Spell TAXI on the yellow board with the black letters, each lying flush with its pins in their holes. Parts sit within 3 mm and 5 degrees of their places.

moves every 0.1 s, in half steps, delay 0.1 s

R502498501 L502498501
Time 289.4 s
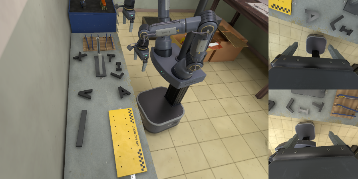C548 R502655536500600500459500591110e561589587 L525674456500600500459500591110e598590447

B502502500
B507508501
B513517502
B521527502
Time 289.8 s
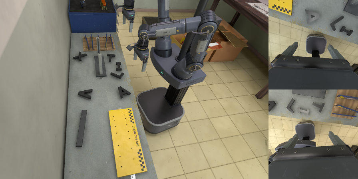C548 R502655534500600500459500591110e561589586 L524674454500600500459500591110e598590446

B527535503
B532541504
B536546505
B540550505
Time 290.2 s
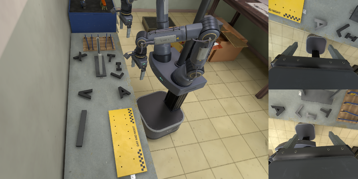C548 R496655511500600500458500591110e554589563 L519674431500600500458500591110e593590423

B543554505
B543555505
B543556505
B542555505
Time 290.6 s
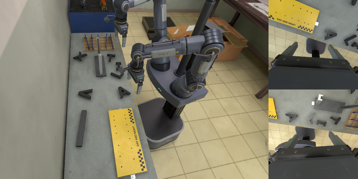C548 R490655481500600500457500590110e547589534 L514674402500600500457500590110e588590395

B539550505
B536545504
B532540504
B526533503
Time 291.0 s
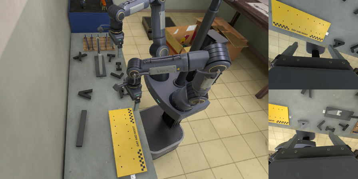C548 R485655458500600500456500590110e542589514 L510674379500600500456500590110e585590375

B520525503
L503498503 B513517502
R502500505 B507508501
hold
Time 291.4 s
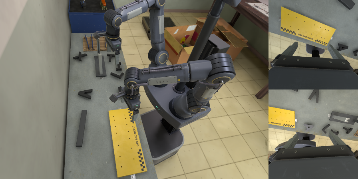C548 R482655445500600500455500589110e539589500 L508674366500600500455500589110e582590361

hold
hold
hold
R500512520500504500500 L520500489
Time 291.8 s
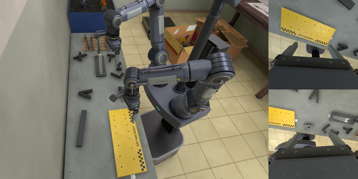C548 R482655445500600500455500589110e539589499 L508674367500600500455500589110e582590361

R497526545500508500500 L541498481
R497542571500512500500 L566498470
R495550585500514500500 L578498463
R492556595500514500500 L588500456
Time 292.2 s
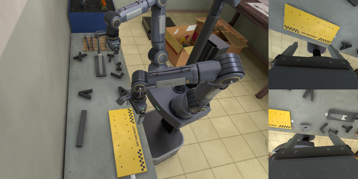C548 R481663458500600500462500593110e544589502 L519674361500600500455500589110e593589359

R492560597502516501500 L590498455
R491562599502516501500 L595498455
R490562601502518501500 L596498453
R490560601499518502500 L593500454
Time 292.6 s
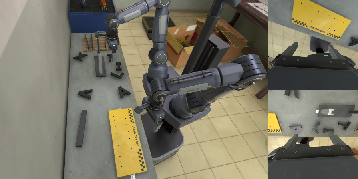C548 R479676478500600500473500596110e547588503 L538674351500600500455500589110e612588360

R491560599499516502500 L589500457
R492562602500516500500 L581500462
R490560601502516501500 L567498467
R489560598502516501500 L551498475
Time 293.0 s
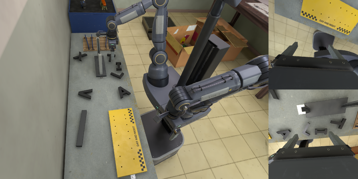C548 R477687497500600499483501599110e544589502 L553674344500600500455500589110e623590362

R489560598502516501500 L537500481
R491560599500518500500 L521500492
R492560597500516500500
R491566593502516501500
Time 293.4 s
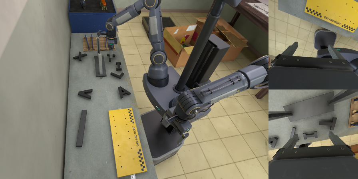C548 R474700517501600499496501600110e534591502 L560674341500600500455500589110e630591365

R492570582502514501500
R493570565502510501500
R496564542501506503500
R499552522499504502500
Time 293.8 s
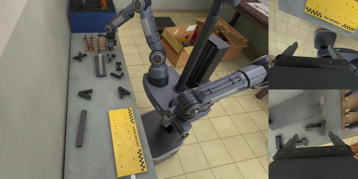C548 R472715533501600500504500600110e521598506 L560674341500600500455500589110e630591365

R502538510500502500500
R501518503
hold
hold
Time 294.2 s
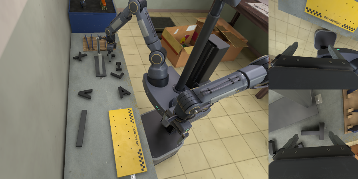C548 R472722535500600500505500600110e515603509 L560674341500600500455500589110e630591365

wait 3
R503498499 L503498499
hold
R503498499
R503498499 L503500499
hold
R503500499
R498510499500504500500
R496522498500506500500
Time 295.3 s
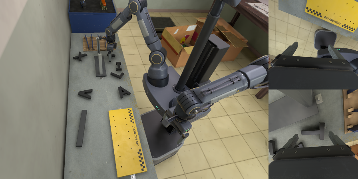C548 R472722535500600500505500600110e514603509 L560674341500600500455500589110e630591365

R496526498
R500522500499502502466
R503516499
R503508499
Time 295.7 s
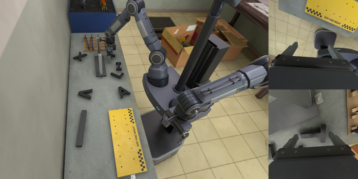C548 R472726535500600500508500600110e512605510 L560674341500600500455500589110e630591365

hold
hold
hold
hold
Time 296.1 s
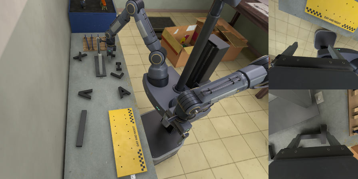C548 R472728534500600500508500600089e511606510 L560674341500600500455500589110e630591365

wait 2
R502474496
R504448491500498500500
R508430468502492501500
R513426442500486500500
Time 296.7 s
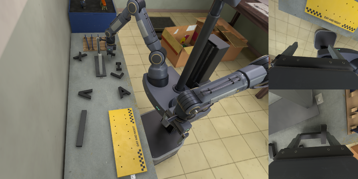C548 R472721533500600500507500600089e517601507 L560674341500600500455500589110e630591365

R518444416500478500500
R521466400500474500500
R522486392501472498500
R522494387499472497500
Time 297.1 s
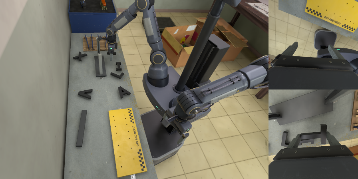C548 R475712518499600500494500600089e525594503 L560674341500600500455500589110e630591365

R523498385498472499500
R523500385499470502500
R523500390500472500500
R522498387498472499500
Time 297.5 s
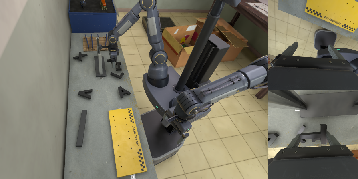C548 R480711491499600501470499596089e529592499 L560674341500600500455500589110e630591365

R522498387498472499500
R525500386500470500500
R524500388500472500500
R523498385498472499500
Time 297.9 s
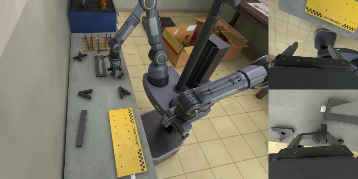C548 R485711468500600501451499587089e525592493 L560674340500600500455500589110e630591365

R522498387498472499500
R523500385500470500500
R524500388500470500500
R525498386498470499500
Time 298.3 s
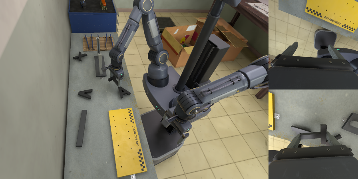C548 R489711444500600501435499576089e518593483 L560674340500600500455500589110e630591365

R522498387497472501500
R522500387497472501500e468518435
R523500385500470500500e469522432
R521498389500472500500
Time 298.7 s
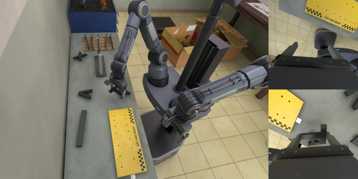C548 R494711420500600501420500560089e512597469 L560674340500600500455500589110e630591365

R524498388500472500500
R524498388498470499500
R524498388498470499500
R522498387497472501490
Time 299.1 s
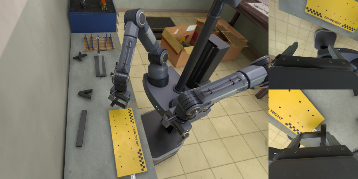C548 R498711397500600501409500542076e509603453 L560674340500600500455500589110e630591365

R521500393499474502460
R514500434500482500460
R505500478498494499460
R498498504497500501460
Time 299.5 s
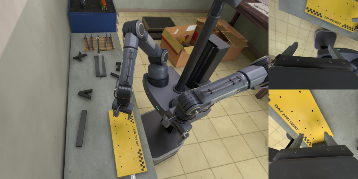C548 R502711379500600501404500528074e509608443 L560674340500600500455500589110e630591365

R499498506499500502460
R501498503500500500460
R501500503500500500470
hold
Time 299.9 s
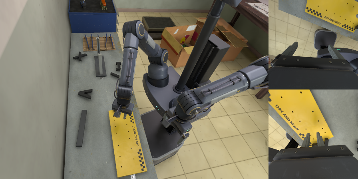C548 R501711379500600500404500528009e509608443 L560674340500600500455500589110e630591365

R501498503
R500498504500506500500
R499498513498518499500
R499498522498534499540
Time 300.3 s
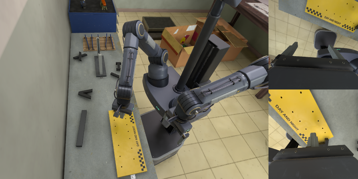C548 R501711380500600501405500531000e509607443 L560674340500600500455500589110e630591365

R499498532500550500500
R498498539500560500500
R497498540500566500500
R496498542500570500500
